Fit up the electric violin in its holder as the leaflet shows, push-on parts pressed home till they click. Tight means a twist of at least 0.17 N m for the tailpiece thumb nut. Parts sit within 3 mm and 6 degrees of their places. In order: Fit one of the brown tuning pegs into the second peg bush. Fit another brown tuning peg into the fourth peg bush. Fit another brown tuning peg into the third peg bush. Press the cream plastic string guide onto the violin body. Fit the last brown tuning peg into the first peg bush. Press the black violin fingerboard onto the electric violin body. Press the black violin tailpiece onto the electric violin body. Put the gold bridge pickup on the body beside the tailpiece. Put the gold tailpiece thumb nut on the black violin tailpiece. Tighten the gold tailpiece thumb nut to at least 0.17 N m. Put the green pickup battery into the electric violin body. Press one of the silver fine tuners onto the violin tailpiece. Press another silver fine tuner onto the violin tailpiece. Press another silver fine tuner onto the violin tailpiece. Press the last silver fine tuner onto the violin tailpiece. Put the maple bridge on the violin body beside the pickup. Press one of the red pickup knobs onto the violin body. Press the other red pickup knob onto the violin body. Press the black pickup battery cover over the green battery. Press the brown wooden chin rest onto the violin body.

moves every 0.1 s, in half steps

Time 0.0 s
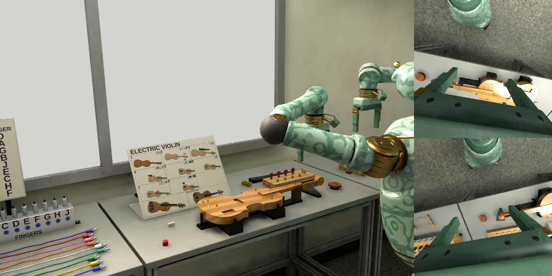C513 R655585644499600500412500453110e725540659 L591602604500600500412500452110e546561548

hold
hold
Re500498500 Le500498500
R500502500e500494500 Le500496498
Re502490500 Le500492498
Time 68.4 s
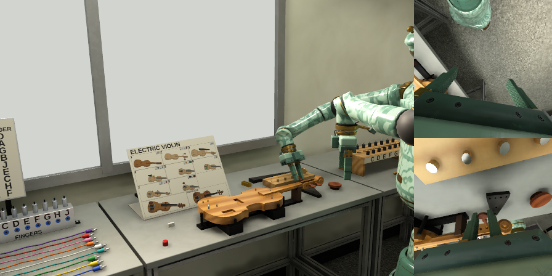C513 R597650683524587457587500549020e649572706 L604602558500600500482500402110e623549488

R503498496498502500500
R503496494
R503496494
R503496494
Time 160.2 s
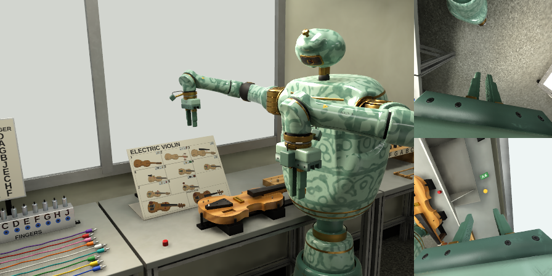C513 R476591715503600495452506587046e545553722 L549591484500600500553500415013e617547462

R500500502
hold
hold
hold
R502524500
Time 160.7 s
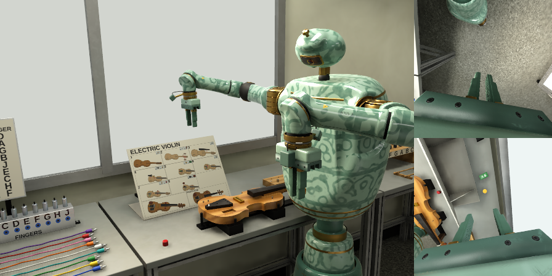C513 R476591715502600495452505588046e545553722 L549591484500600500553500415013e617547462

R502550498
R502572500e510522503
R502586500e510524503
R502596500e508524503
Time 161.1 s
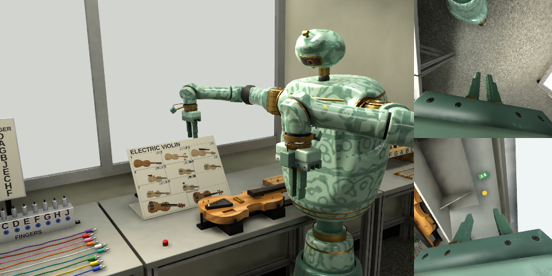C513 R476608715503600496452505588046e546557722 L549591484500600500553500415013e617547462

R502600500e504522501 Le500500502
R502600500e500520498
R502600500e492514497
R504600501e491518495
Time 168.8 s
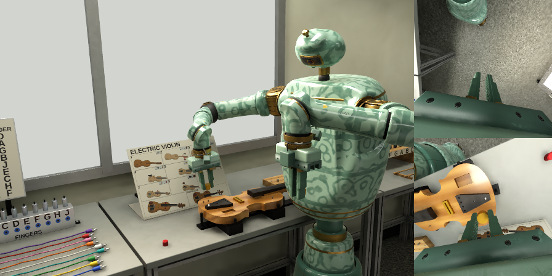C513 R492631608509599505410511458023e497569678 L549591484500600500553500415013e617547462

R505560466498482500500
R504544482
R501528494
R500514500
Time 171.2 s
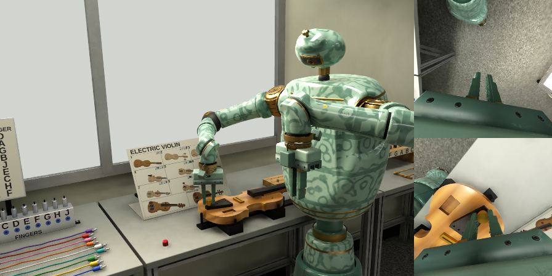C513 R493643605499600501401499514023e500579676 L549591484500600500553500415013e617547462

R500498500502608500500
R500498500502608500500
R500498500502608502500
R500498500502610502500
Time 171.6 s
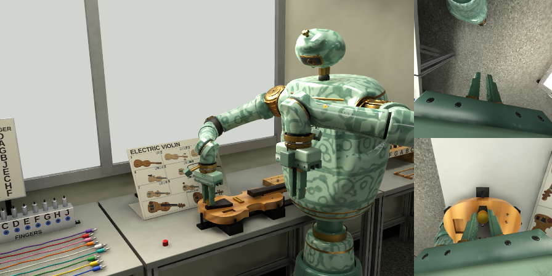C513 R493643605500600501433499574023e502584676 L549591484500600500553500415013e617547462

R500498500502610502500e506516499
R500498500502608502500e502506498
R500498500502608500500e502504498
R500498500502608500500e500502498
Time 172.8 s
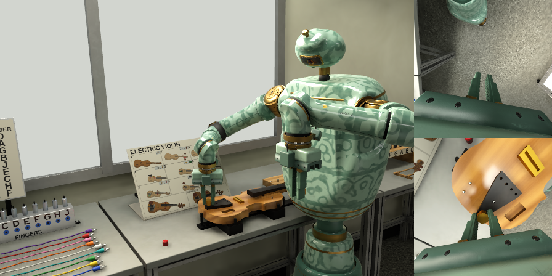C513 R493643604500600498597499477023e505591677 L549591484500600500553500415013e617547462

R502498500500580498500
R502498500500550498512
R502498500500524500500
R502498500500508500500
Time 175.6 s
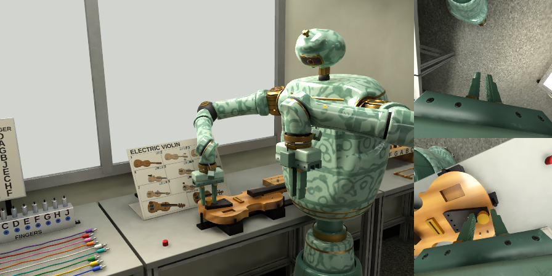C513 R493643605500600500411500454035e495568674 L549591484500600500553500415013e617547462

R502498500498394500500
R500500502500394500500
R500500500500394498500
R500498500500394498500e493472491
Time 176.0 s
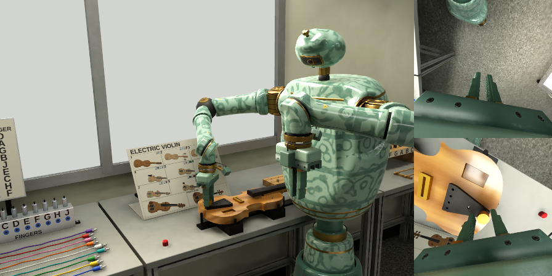C513 R493644605500600500470500405035e494564672 L549591484500600500553500415013e617547462

R500498500500394500500
R502498500500394500500
R502498500500394500500
R500500500500398498500
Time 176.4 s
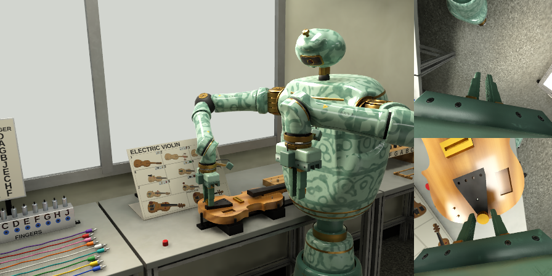C513 R493643605500600500546500411035e493558670 L549591484500600500553500415013e617547462

R500500502500422498500
R500498502500450500500
R502498500500476500500
hold
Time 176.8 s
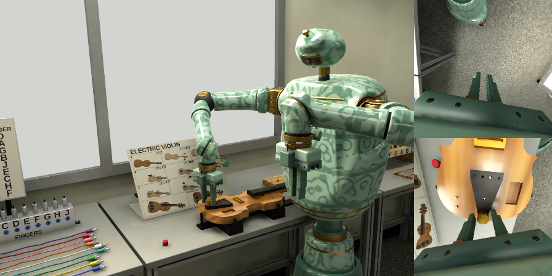C513 R493643605500600500572500431035e493556669 L549591484500600500553500415013e617547462

R500500500
hold
hold
hold
R500498500500500500466
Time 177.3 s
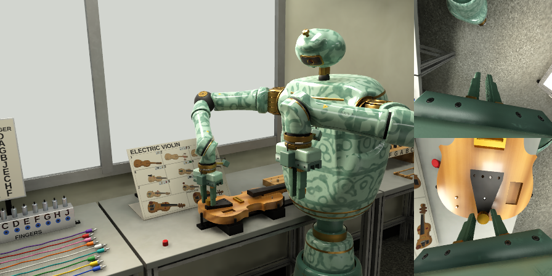C513 R493643605500600500572500431034e493556669 L549591484500600500553500415013e617547462

hold
hold
hold
R500500500500508502500
R500500500500546502500
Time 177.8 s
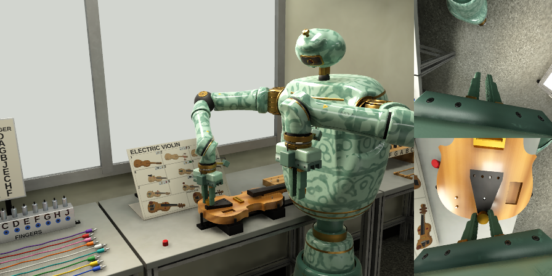C513 R493643605500600500571500429023e493556669 L549591484500600500553500415013e617547462

R500500500500586500500
R500500500500606502500
R500500500500610502500
R500498500500608500500
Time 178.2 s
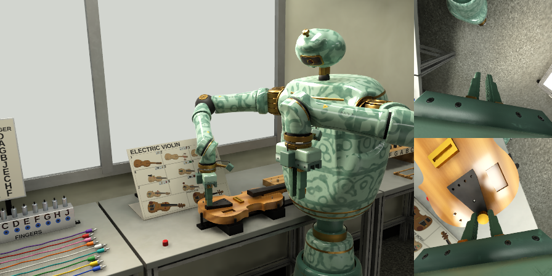C513 R493643605500600500507500400023e494561671 L549591484500600500553500415013e617547462

R500498500502608500500
R500498500502610500500
R500498500502610500500
R500498500502610500500
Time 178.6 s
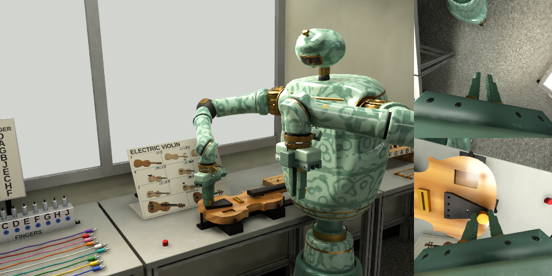C513 R493643604500600500432500426023e495565673 L549591484500600500553500415013e617547462

R500498500502610500500
R500498500502610500500
R500498500502610500500
R500498500502610500500
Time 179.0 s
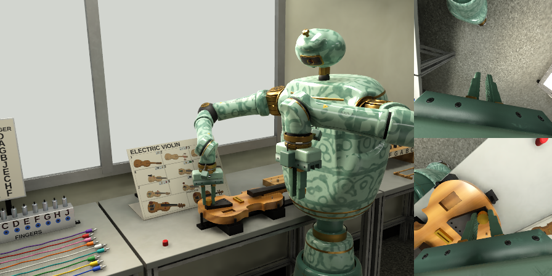C513 R493644604500600500400500499023e496570674 L549591484500600500553500415013e617547462

R500498500502610500500
R500498500502610502500
R500498500502610502500
R502498500500610500500e506516503
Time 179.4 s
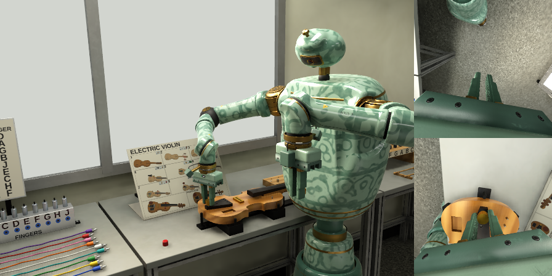C513 R492644605500600500431500573023e498575675 L549591484500600500553500415013e617547462

R502498500500610502500
R502498500502610500500
R502498500502610500500
R502498500502610500500
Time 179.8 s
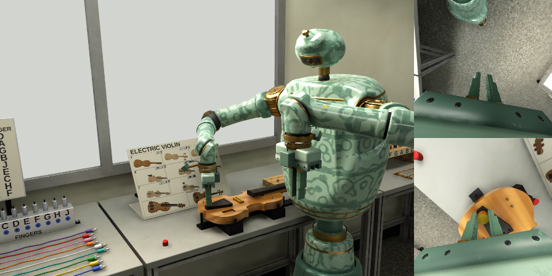C513 R492644605500600500506501600023e500579676 L549591484500600500553500415013e617547462

R502498498502608500500
R502498498502608500500
R502498500502610500500
R502498500502610500500
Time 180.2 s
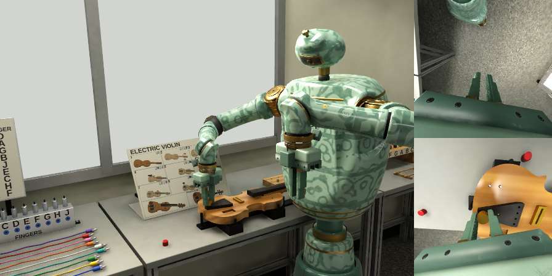C513 R493644605500600500577501564023e502585677 L549591484500600500553500415013e617547462

R500498500502610500500
R500498500502610500500
R500498500500604500500
R500498498500580500500
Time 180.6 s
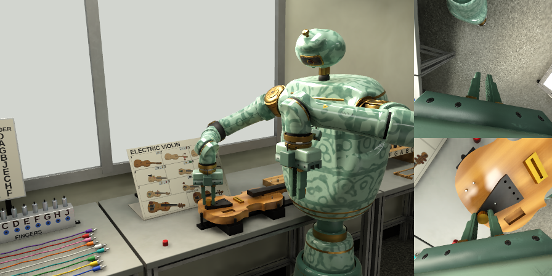C513 R493644605500600500599500489023e505590676 L549591484500600500553500415013e617547462

R500498498500550500511
R500498500500524500500
R502498500
hold
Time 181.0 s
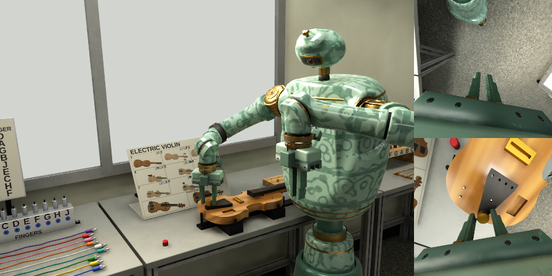C513 R492643604500600500594500466034e506592676 L549591484500600500553500415013e617547462

R502500500500492500500
R500500500500454500500
R500498500500414500500
R500498502500394500500
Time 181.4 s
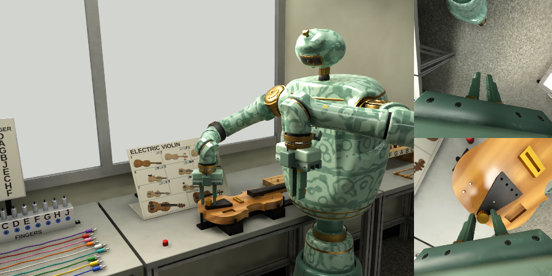C513 R493643604500600500600500498034e504590676 L549591484500600500553500415013e617547462

R500500502500390500500
R502500500498390498500
R502498500498390498500
R500498502500390500500
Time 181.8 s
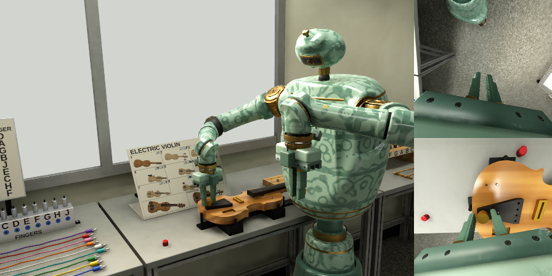C513 R493643604500600500570500572034e502584676 L549591484500600500553500415013e617547462

R500498502500390500500
R502500500500392500500
R502500500498392500500
R500498500498390500500
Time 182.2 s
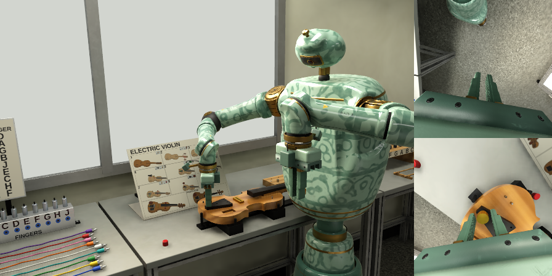C513 R493644604500600500496500600034e499579676 L549591484500600500553500415013e617547462

R500498500500390500500
R500498500500390500500
R500500500500390498500
R500500502500390498500
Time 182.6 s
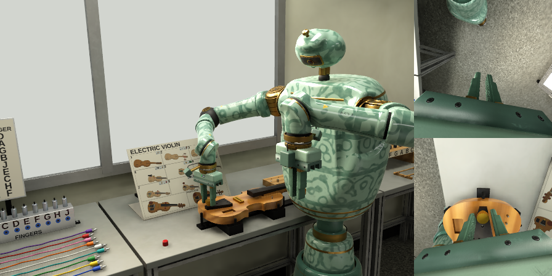C513 R493644604500600500424500565034e497574675 L549591484500600500553500415013e617547462

R502498500498390500500
R502498500498390500500
R500498500500392500500
R500498500500390500500
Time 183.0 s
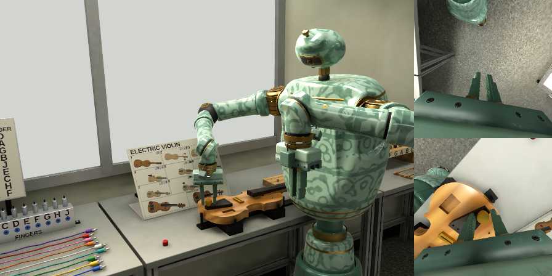C513 R493643604499600500401499489034e496569674 L549591484500600500553500415013e617547462

R500500500500390498500
R500500502500390498500
R500498502500390500500e493472491
R502498500498390500500
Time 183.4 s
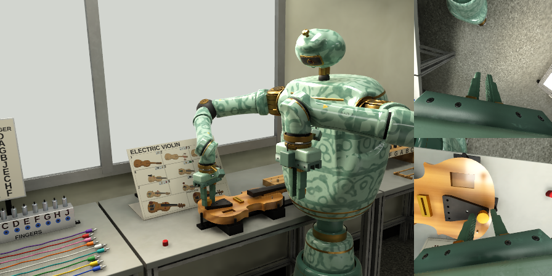C513 R492644605500600500432500427034e495564672 L549591484500600500553500415013e617547462

R502498500500390498500
R500500500500390498500
R500498500500390500500
R500498500500390500500
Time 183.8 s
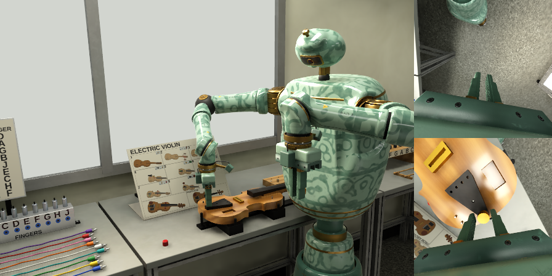C513 R492643604500600500517500402034e493560671 L549591484500600500553500415013e617547462

R502498500500396500500
R500500500500420500500
R500502502500450498500
R500500502500476498500
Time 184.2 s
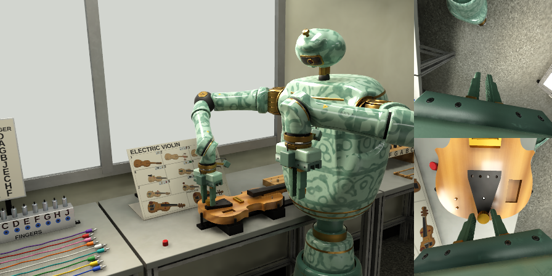C513 R493644604500600500570500429034e493556669 L549591484500600500553500415013e617547462

hold
hold
R502500500
R502500500500500500466
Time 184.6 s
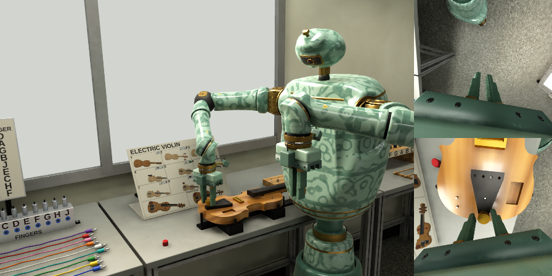C513 R493644605500600500572500431034e493556669 L549591484500600500553500415013e617547462

hold
hold
hold
R500500500500508502500
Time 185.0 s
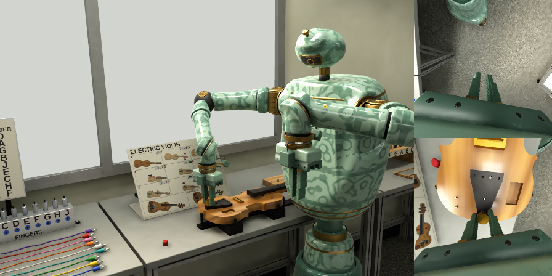C513 R493644604500600500572500431023e493556669 L549591484500600500553500415013e617547462

R500500500500546502500
R500500500500586500500
R500500500500606500500
R500500500502610502500
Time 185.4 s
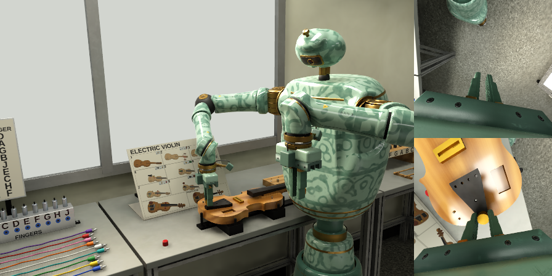C513 R493644604500600500517500401023e493559671 L549591484500600500553500415013e617547462

R500500500502610502500
R500500500502610500500
R500498502500610500500
R500498502502610500500
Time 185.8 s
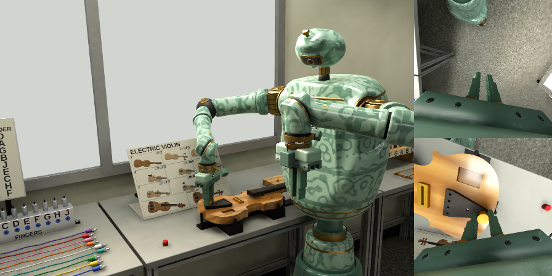C513 R493644604500600499440500420023e495564673 L549591484500600500553500415013e617547462

R500498500502610500500
R500498500502608500500
R502498502502610500500
R502498502502610500500
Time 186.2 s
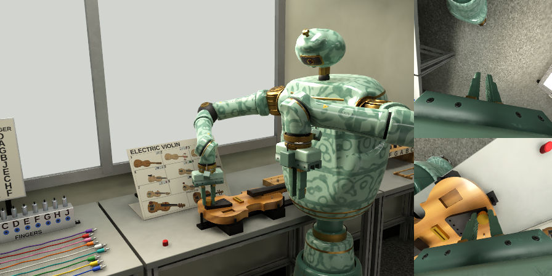C513 R492644604500600500401500489023e496569674 L549591484500600500553500415013e617547462

R502498502502610500500
R502498500502610500500
R502498500502610500500e504514503
R502498500502610502500
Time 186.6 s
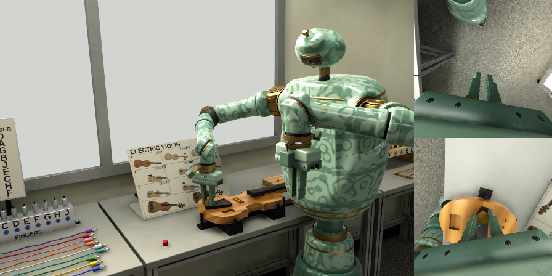C513 R492644604500600500424500565023e497573675 L549591484500600500553500415013e617547462

R504498501502610502500
R504498501502610500500
R504498501502610500500
R504498501502608500500
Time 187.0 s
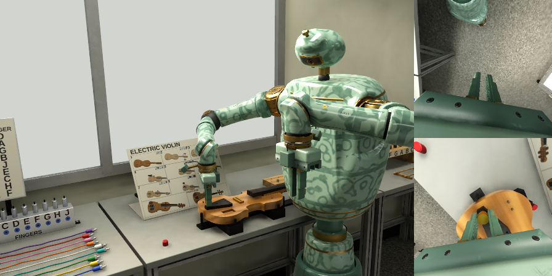C513 R492644604500600500496500600023e499578676 L549591484500600500553500415013e617547462

R504498501502608500500
R504498501502610500500
R504498501502610500500
R504498499502608500500
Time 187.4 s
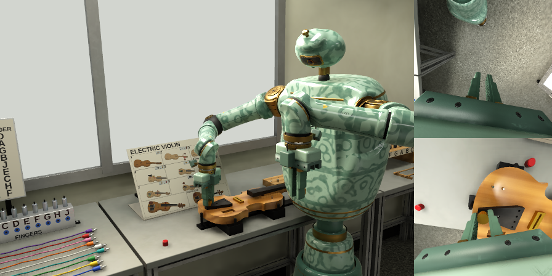C513 R492644605500600500570501572023e501583677 L549591484500600500553500415013e617547462

R502498498502610500500
R502498498500610500500
R502498498500610500500
R502498498500606500500
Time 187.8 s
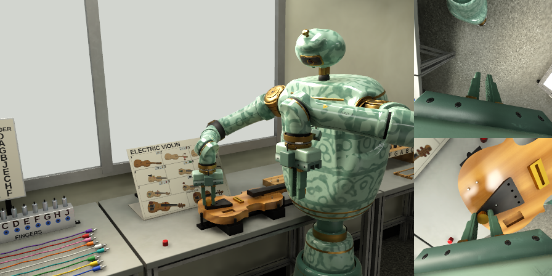C513 R492644605500600500600500498023e504589676 L549591484500600500553500415013e617547462

R502498498500580500500
R502498500500550500511
R500498500500524500500
hold
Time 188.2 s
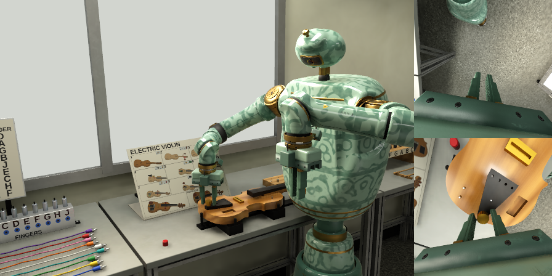C513 R492644604500600500594500466034e506592676 L549591484500600500553500415013e617547462

hold
R502500500500492500500
R502498500500454500500
R500498500500412500500
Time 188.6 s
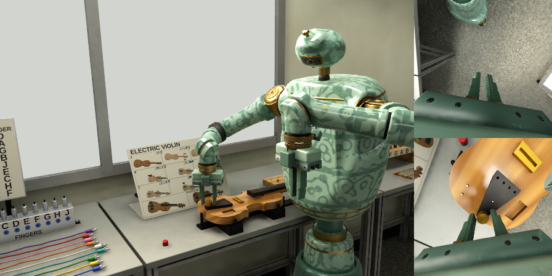C513 R493644604500600500599500488034e505591676 L549591484500600500553500415013e617547462

R500500500500392500500
R500500502500392500500
R502498500498390500500
R502498500498390498500
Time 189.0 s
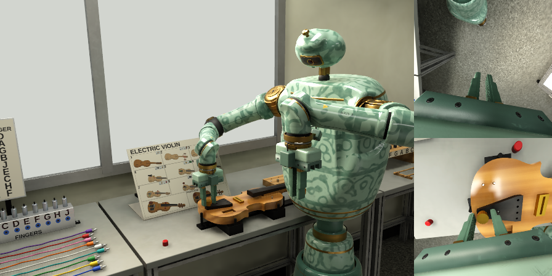C513 R493644604500600500577500564034e502585676 L549591484500600500553500415013e617547462

R500498502500390498500
R500498502500390500500
R500500500500390500500
R502500500498390500500
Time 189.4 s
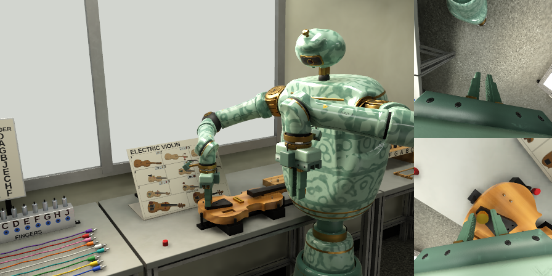C513 R493644604500600500505500600034e500580676 L549591484500600500553500415013e617547462

R500498500498392500500
R500498500500392500500
R500498500500390500500
R500500500500390498500
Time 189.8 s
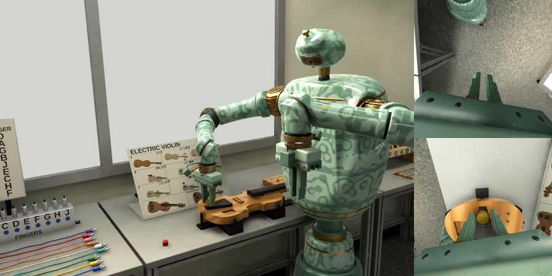C513 R492644604499600500439500579034e498575675 L549591484500600500553500415013e617547462

R502500502500390498500
R502498500498390500500
R500498500498390500500
R500498500500390500500
